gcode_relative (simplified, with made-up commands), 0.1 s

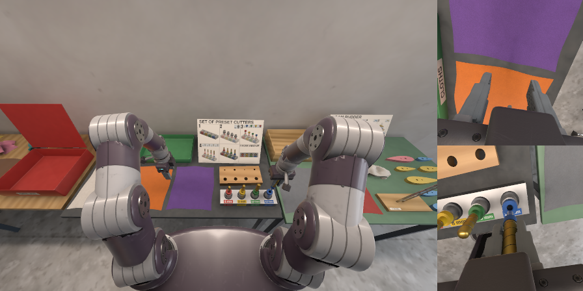R 359 -275 189, 1 0 -100, -1 -100 0, 19. L 431 258 168, 0 -1 -100, -100 1 0, 52. Base. Head 0 48. Camera 21 0 838, 67 0 -74, 0 -100 0

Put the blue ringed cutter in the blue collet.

T1 G91 G1 X0.4 Y-0.2 Z-2.0 A0.0 B0.0 C0.0 S0.0
